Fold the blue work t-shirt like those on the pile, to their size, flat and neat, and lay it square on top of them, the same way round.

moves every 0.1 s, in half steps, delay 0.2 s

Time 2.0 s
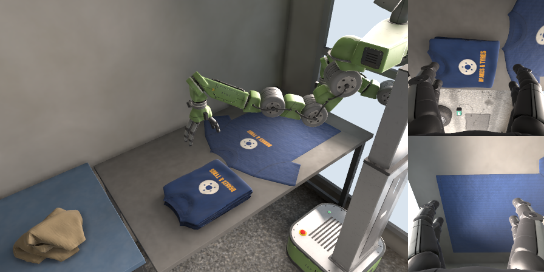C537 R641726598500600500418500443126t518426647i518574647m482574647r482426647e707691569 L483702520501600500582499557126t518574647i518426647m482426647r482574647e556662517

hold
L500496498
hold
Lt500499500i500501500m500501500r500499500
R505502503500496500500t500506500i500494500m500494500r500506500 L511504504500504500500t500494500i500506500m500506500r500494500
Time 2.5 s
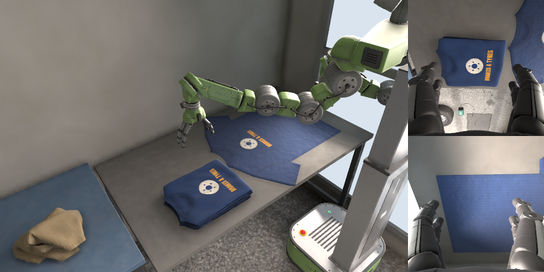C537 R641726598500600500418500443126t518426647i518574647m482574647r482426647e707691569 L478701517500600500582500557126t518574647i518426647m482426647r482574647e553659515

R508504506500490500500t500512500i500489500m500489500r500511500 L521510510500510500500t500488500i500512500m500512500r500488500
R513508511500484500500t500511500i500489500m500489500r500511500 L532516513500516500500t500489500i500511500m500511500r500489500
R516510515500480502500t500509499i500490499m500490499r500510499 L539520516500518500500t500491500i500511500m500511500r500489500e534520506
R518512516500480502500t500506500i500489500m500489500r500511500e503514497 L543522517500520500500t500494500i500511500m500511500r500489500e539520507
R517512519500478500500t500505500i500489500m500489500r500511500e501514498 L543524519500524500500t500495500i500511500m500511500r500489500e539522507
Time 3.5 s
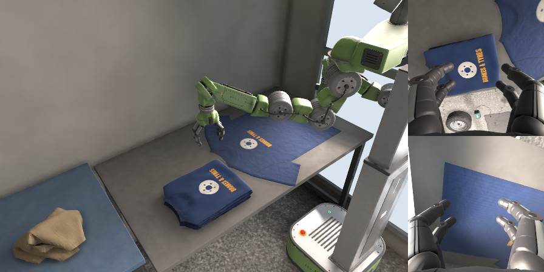C537 R647732605500600500441500419082t518450647i518548647m482548647r482452647e708695567 L494712525499600500596501528082t518550647i518452647m482452647r482548647e569670518

R519522520500468500500t500510499i500477497m500477497r500523497 L552538521500530500500t500490499i500523497m500523497r500477497
R519522520500468502500t500502500i500499500m500499500r500500499 L552540521500532498500t500498500i500499500m500499500r500501500
R520524522500468502500t500509499i500494499m500494499r500506499 L550542519501532498500t500499500i500493500m500493500r500507500
R518524523502468500500t500498500i500511501m500511501r500489501 L550544519501534498500
R518526523502466500500 L550544519500534500500
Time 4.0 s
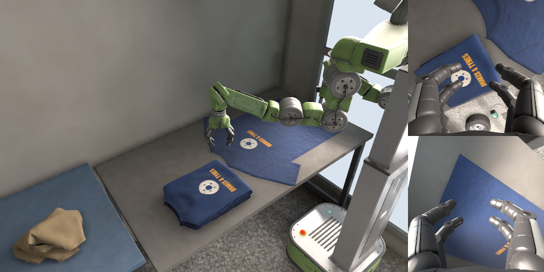C537 R651738611500600499466499406062t518458647i518536646m482536646r482463646e709696565 L507722530500600500600500500067t518543647i518460647m482460647r482540647e581680520

R517526521500466500500 L547544518500534500500
R517526521500466502500 L547544516500534500500
R517526519502468501500 L546546514500534498500
R517526519502468500500 L544546514500532498500
R515528519500468500500 L542546515500532500500
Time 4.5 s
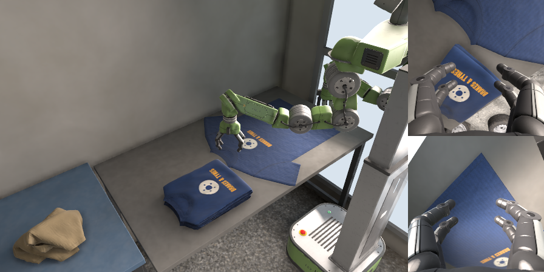C537 R655745617500600500495500400072t518456647i518544647m482544647r482456647e709698564 L519734535500600500595500470072t518544647i518456646m482456646r482544646e592690520

R512526518500468500500 L540546513500532500500
R514528517502468500500 L537546510500532500500
R514528515502470500500 L535544510502530500500
R514528515500470502500 L533544509502528500500
R511526514500472502500 L531544509500528500500
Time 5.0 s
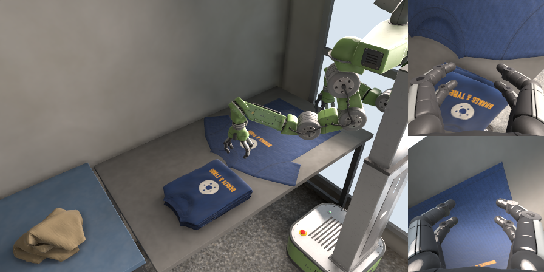C537 R658753622500600500524500403072t518456647i518544647m482544647r482456647e708700564 L528746539500600500583500444072t518544647i518456646m482456646r482544646e602698519

R511526512500474500500 L529542508500528500500
R509526512502476500500 L526540506500526500500
R507524513502476500500 L524536505500522500500
R509522510500478500500 L524534505500520500500
R508520508500480500500 L519532504500520500500
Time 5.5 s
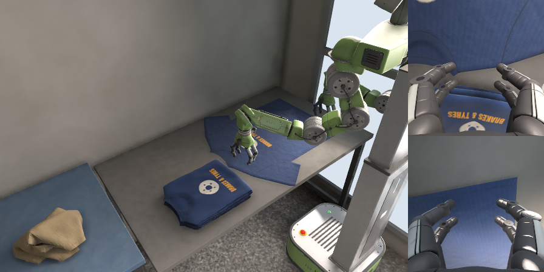C537 R660760625500600500546500411072t518456647i518544647m482544647r482456647e707701565 L535757541500600500567500426072t518544647i518456646m482456646r482544646e608704518

R506518507500484502500 L517528502500518500500
R503512503502488501500 L513520501500512500500
R502504501
R502500500
R502500500500500500500
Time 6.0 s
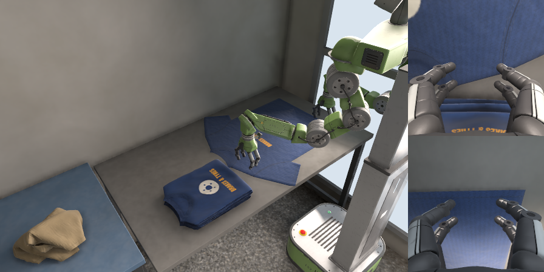C537 R661763627500600500557500418072t518456647i518544647m482544647r482456647e707702565 L539764542500600500557500418072t518544647i518456646m482456646r482544646e611707517

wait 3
R501498498
R503498497 L501498498
hold
hold
R502500500 L502500500
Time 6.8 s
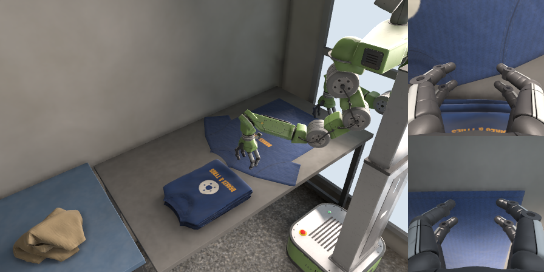C537 R661763627500600500557500418072t518456647i518544647m482544647r482456647e707702565 L539763542500600500557500418072t518544647i518456646m482456646r482544646e611707517

R500514500 L504512501
R500526500 L505526503
R500530500e499502502 L502530501
R502528500 L502526500
R502522500 L502520500
R502516500 L502518500
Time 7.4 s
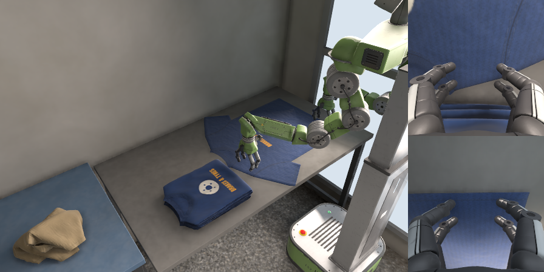C537 R661768627500600500557500418072t518456647i518544647m482544647r482456647e707703565 L539768542500600500557500418072t518544647i518456646m482456646r482544646e612708517

R501510498 L500510500
R501508498 L501508498
R502506500 L501504498
R502504500 L502504500
hold
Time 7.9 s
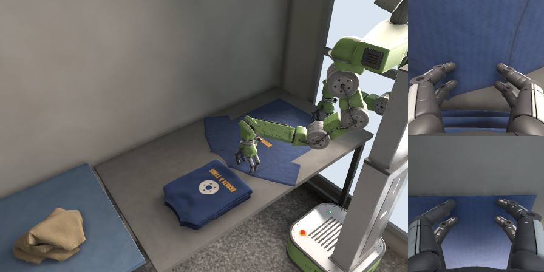C537 R661772627500600500557500418072t518456647i518544647m482544647r482456647e707704565 L539772542500600500557500418072t518544647i518456646m482456646r482544646e612709517

hold
R500504500t500502500i500498500m500498500r500502500 L500502500t500498499i500503500m500503500r500498500
R499504502t500508499i500489499m500490499r500511499 L499502502t500492499i500512499m500512499r500488499
R499502504t500518498i500474496m500474496r500526496 L499502504t500481498i500527496m500527496r500473496
R499502504t500529494i500460489m500459489r500540489 L499502504t500471493i500541488m500541488r500459488
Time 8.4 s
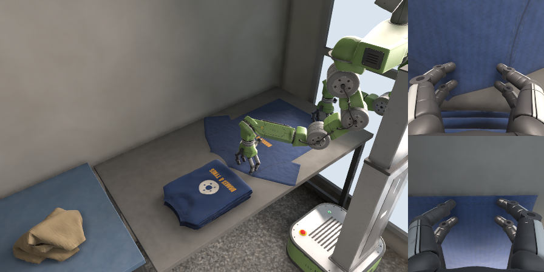C537 R661772627500600500557500418067t518459646i518542646m482542646r482459646e706704566 L539772542500600500557500418066t518541646i518459646m482459646r482541646e612709517

R499502504t500528492i500464487m500463487r500536487 L499500504t500473492i500536488m500536488r500465488
R499500502t500517494i500479492m500479492r500521492 L499498502t500484495i500520493m500520493r500481493
R499500502t500501500i500499501m500498500r500502500 L499498502t500499501i500500502m500502501r500498501
R499500502t500493504i500512507m500508505r500492505 L499498502t500507505i500489506m500492505r500507505
R499500502t500482506i500525509m500522507r500479507 L499500504t500517506i500476508m500479507r500520507
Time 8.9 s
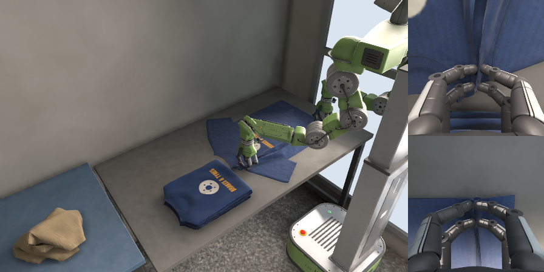C537 R660773629500600500557500418001t518488640i518505637m482508639r482492639e706705567 L538772543500600500557500418004t518513641i518494639m482491640r482510640e611709518

R499500504t500489505i500518508m500517507r500483507 L499500504t500511505i500482507m500484506r500516506
R499500504t500491503i500514504m500514504r500487504 L497500503t500509502i500487503m500488503r500512503
R499502502t500498501m500505501r500497501 L499502502t500503501i500496501m500496501r500502500
R499504502m500503501 L499502504
R499504502t500503500i500502501m500498500r500503500 L499502504t500497500i500502500m500501500r500497500
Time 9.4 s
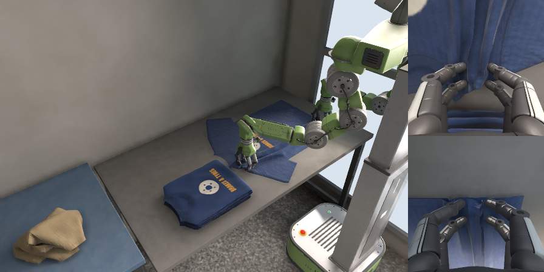C537 R659772630500600500557500418035t518473647i518524646m482527647r482473647e705705568 L537772544500600500557500418038t518528647i518474646m482474647r482527647e610709518

R499504502t500505498i500494499m500492498r500507498 L499502504t500494498i500507498m500507498r500493498
R499504502t500515495i500480494m500478493r500521493 L499502504t500484495i500521493m500521493r500479493
R499504502t500523491i500467486m500466486r500532486 L499502504t500476490i500533485m500533485r500467485
R499502504t500525490i500466483m500466483r500533483 L499500504t500475489i500533483m500534483r500467483
R499498504t500517493i500477489m500475488r500524488 L499498502t500482493i500523489m500525488r500476488
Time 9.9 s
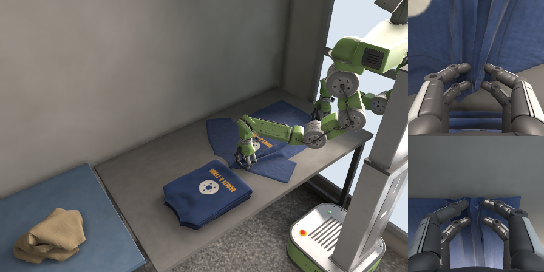C537 R659773631500600500557500418003t518488642i518507640m482510641r482491641e704705569 L536772546500600500558500418005t518513642i518492640m482491641r482509641e609709519

R499498504r500524488 L499498502t500483493
Rt500517492i500477488m500475487 L499498502t500482492i500525487m500526486r500473486
R499500502t500519491i500476486m500474485r500526485 L499500504t500480490i500526485m500527484r500472484
R499500504t500520490i500474485m500472484r500528484 L499500504t500479489i500527484m500528483r500471483
R497500505t500520489i500473484m500471483r500529483 L499500502r500470483
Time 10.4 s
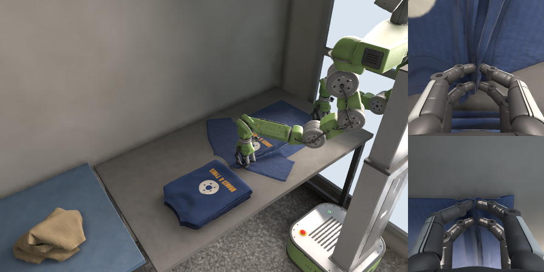C537 R658772632500600500557500418001t518490643i518506642m482509643r482491642e703705570 L536772547500600500558500418003t519511644i518493642m482492643r482509643e608709519

R499500504t500521489i500472483 L499500502i500528484m500529483
R499500504m500470482r500529482 L499500502
R499500504 L499500504t500479489i500528483m500529482r500470482
R499500502i500471482r500530482 L499500504t500478489i500528483
L499500502m500530481
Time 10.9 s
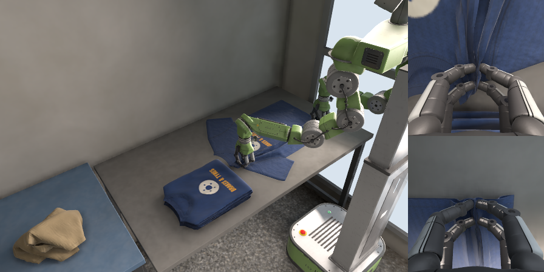C537 R657772633500600500557500418001t518490644i518507643m482509643r482492643e703705571 L535772548500600500557500418003t519511644i518493643m482492643r482509643e607708520

Rt500522488 Lt500478488i500529482r500469481
Rm500469481 Lt500478488
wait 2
R499490502r500530481 L498490500
R497480505 L497478503
R497470507 L495468505
R498464509 L494464508
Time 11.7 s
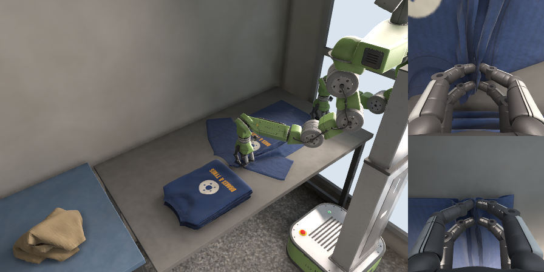C537 R657771634500600500557500418000t518490644i518507643m482509644r482492643e702705571 L534771548500600500557500418002t519511644i518492643m482492643r482509643e606708520

R495460514 L492460510
R493460514 L491458512
R492458518 L489456515
R490456521 L486456518
R489458521 L486458520
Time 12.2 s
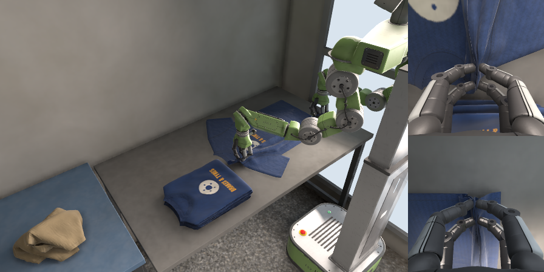C537 R655762637500600500557500418000t518490644i518507643m482509644r482492643e700702575 L532762551500600500557500418002t519511644i518492643m482492643r482509643e603704522

R489462521 L486462520
R489464523 L484464520
R489468521 L486466520
R488472519 L488472519
R492478516 L489478515
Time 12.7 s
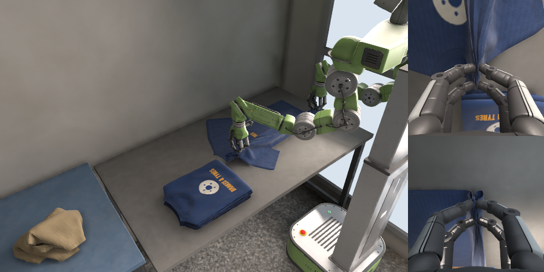C537 R651752643500600500557500418000t518490644i518507643m482509644r482492643e696698581 L528752556500600500557500418002t519511644i518492643m482492643r482509643e597699525

R496486509 L494486508
hold
hold
hold
hold
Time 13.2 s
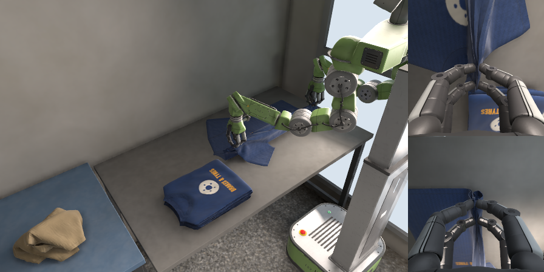C537 R649748645500600500557500418000t518490644i518507643m482509644r482492643e694697583 L526748559500600500557500418002t519511644i518492643m482492643r482509643e595698526

L500498500
hold
L502498500
hold
hold
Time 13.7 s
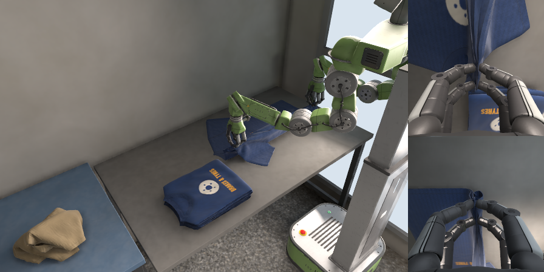C537 R649748645500600500557500418000t518490644i518507643m482509644r482492643e694697583 L526748559500600500557500418002t519511644i518492643m482492643r482509643e595697527

hold
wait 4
R497488507 L497488505
R493476514 L491476512
R489466521 L486466520
R487464524 L487462524
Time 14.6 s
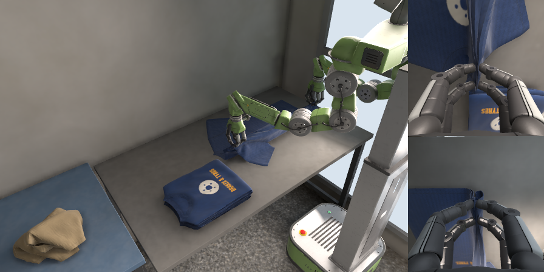C537 R649746647500600500557500418000t518490644i518507643m482509644r482492643e693695584 L525746560500600500557500418002t519511644i518492643m482492643r482509643e594696527

R484458526 L484456526
R484454528 L482454527
R483450531 L480450527
R483448531 L480448529
R483448531 L481446531
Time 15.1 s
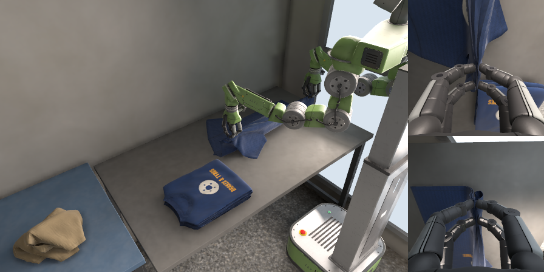C537 R644736654500600500557500418000t518490644i518507643m482509644r482492643e688689592 L520735567500600500557500418002t519511644i518492643m482492643r482509643e587689532

R481448531 L481446531
R481448531 L478446530
R481448531 L478448530
R483450531 L480450529e469470526
R484452528 L484452528
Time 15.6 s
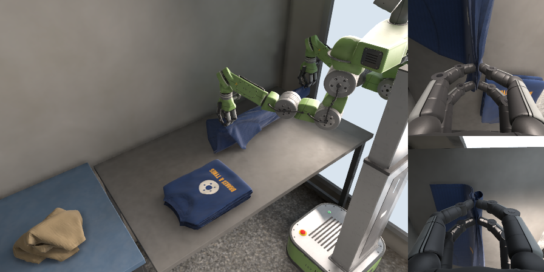C537 R638722662500600500557500418000t518490644i518507643m482509644r482492643e681680601 L514722575500600500557500418002t519511644i518492643m482492643r482509643e579678538

R486456526 L486456526
R487458524 L485458522
R490464521 L488464519
R492470516 L491470514
R496482509 L496482507
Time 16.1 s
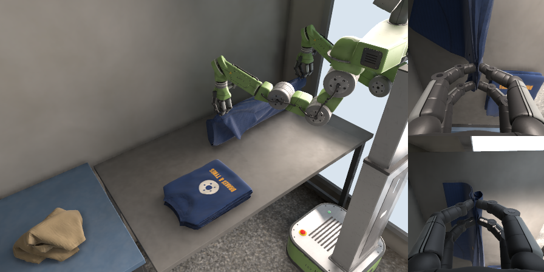C537 R634712669500600500557500418000t518490644i518507643m482509644r482492643e676671608 L509712582500600500558500418002t519511644i518492643m482492643r482509643e573670543

R500492502 L499490502
hold
hold
L503498497
hold
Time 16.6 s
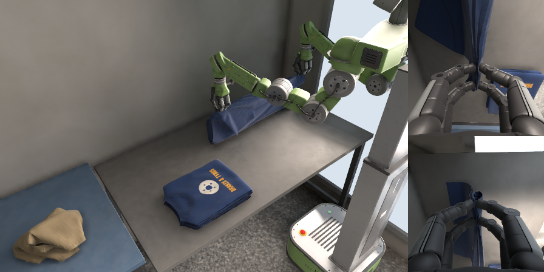C537 R633710670500600500557500418000t518490644i518507643m482509644r482492643e676670610 L508709584500600500557500418002t519511644i518492643m482492643r482509643e572668544

hold
hold
hold
hold
hold
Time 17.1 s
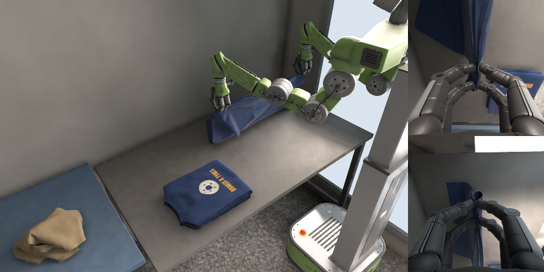C537 R633710670500600500557500418000t518490644i518507643m482509644r482492643e676670610 L508710583500600500557500418002t519511644i518492643m482492643r482509643e572668544

hold
hold
hold
hold
R508506492 L508504490
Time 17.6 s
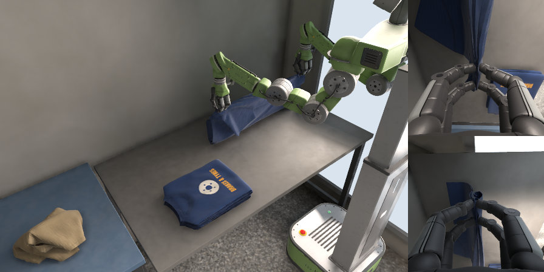C537 R633710670500600500557500418000t518490644i518507643m482509644r482492643e676670610 L508710583500600500557500418002t519511644i518492643m482492643r482509643e572668544

R512514483 L514512482
R517520477 L517520477e515512486
R519520475 L517520475e517510484
R521524475 L518522473
R522526472 L520526473
R522528470 L522528470
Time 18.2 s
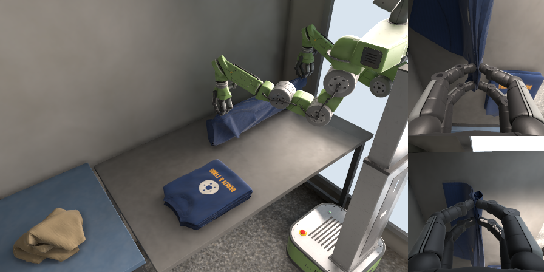C537 R636714666500600500557501418000t518490644i518507643m482509644r482492643e679675604 L511714579500600500557500418002t519511644i518492643m482492643r482509643e577672540

R524530470 L523530468
R523532468e516534474 L525530467e512512489
R525534465 L525532465
R526536463 L526536463
R527536465 L526536463
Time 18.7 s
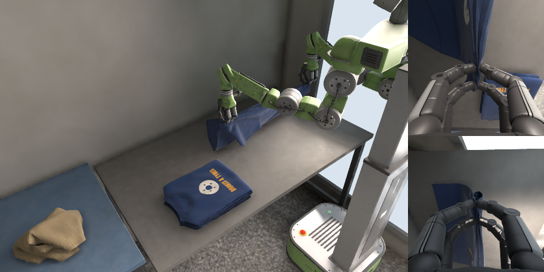C537 R641722658500600500557501418000t518490644i518507643m482509644r482492643e685683596 L517722571500600500557500418002t519511644i518492643m482492643r482509643e584678535

R526536463 L526536463
R528540463 L526538463
R528542461 L526540463
R528542463 L528540461
R528540461 L528540461
